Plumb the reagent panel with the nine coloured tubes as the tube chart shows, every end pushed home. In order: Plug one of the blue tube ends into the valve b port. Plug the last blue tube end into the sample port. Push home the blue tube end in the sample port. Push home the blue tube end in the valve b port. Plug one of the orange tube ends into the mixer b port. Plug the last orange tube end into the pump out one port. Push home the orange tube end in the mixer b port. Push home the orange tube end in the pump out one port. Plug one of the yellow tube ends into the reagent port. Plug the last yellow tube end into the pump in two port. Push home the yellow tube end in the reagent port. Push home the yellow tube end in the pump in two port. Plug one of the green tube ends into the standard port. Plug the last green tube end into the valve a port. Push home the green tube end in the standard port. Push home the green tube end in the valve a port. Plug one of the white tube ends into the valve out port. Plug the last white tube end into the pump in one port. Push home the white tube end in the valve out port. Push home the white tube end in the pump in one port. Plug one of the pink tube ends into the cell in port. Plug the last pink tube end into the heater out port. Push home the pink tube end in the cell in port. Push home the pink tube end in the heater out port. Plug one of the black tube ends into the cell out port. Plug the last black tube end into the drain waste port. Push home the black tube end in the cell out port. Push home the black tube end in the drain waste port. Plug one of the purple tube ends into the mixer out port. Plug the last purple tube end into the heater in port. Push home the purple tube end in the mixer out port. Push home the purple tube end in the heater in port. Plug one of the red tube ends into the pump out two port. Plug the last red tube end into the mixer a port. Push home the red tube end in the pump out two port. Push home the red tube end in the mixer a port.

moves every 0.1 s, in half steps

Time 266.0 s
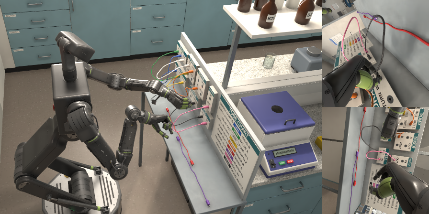C541 R537803551565559452559501581011t515528624i515566626m507544574r490540566l479539559e475834518 L569811623591526532470489595000t516465624i517444624m506456570r490458561l479460556e459816669

L484492499t498508501i498491501m500500502r500500502l500500502
L463484492t499504500i499497500m500500502r500500502l500500502
L443474488t500501500
L427466485497496502500m500500501r500501501l500500501
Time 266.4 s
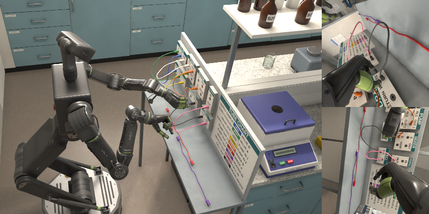C541 R537803551565559452559501581011t515528624i515566626m507544574r490540566l479539559e475834518 L562808621591526532469489595012t515473625i515434625m506456573r490458565l479461559e456818670

L417466484493492507500t500499500r500501501
L407472481488484511500e481532476
L402480480483478514500r500501501
L401484486482472517500e492522471
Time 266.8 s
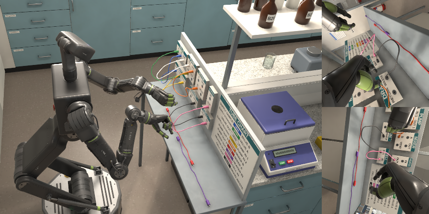C541 R537803551565559452559501581011t515528624i515566626m507544574r490540566l479539559e475834518 L543803618585535539461495592012t515472625i515434625m506456574r490460566l478461559e452824667

L402486499482468517500e500506483
L416490526483462514500e494516477
L431494555485456510500e487522475
L439498578490450510500e487518485
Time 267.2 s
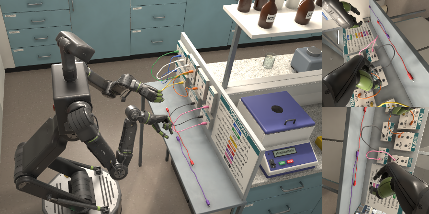C541 R537804551565559452559501581011t515528624i515566626m507544574r490540566l479539559e475834518 L525802623569549554438501578012t515472625i515434625m506456574r490460566l478461559e450828663

L445498589491448508500
L448500594491446508500
L450500593491448508500
L456500581493454507500
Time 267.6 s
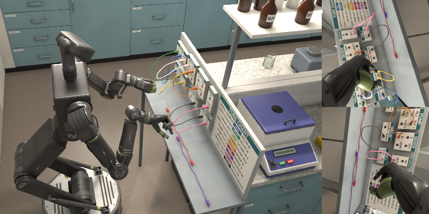C541 R537804551565559452559501581011t515528624i515566626m507544574r490540566l479539559e475834518 L512802643542557571413501550012t515472625i515434625m506456574r490460566l478461559e447829663

L464498568495462506500
L479498541497478502500
L492498513500492500500
hold
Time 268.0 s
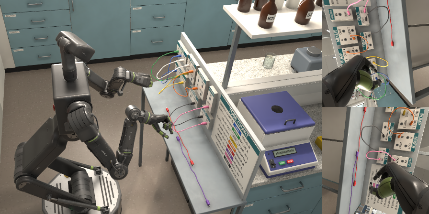C541 R537803551565559452559501581011t515528624i515566626m507544574r490540566l479539559e475834518 L507803653528560575406500534012t515472625i515434625m506456574r490460566l478461559e447829665

hold
hold
hold
B500498500
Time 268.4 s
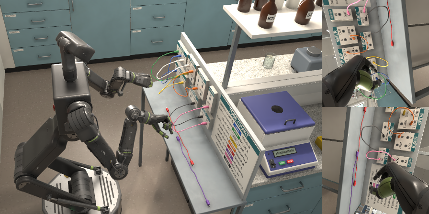C541 R537803551565559452559501581011t515528624i515566626m507544574r490540566l479539559e475834518 L507803653527559576406500534012t515472625i515434625m506456574r490460566l478461559e447829665

B500491500
B500481500
B501471500
B501462500
